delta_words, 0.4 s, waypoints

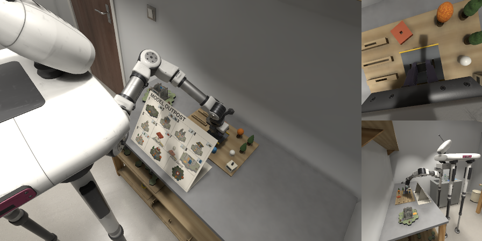R 265 857 710, 25 94 24, 70 0 -71, 21. Base. Camera 931, 6 74 67, 100 -7 0

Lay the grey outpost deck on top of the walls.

R left 107 up 42 away 103 tipaway 0 close 5 B500500500
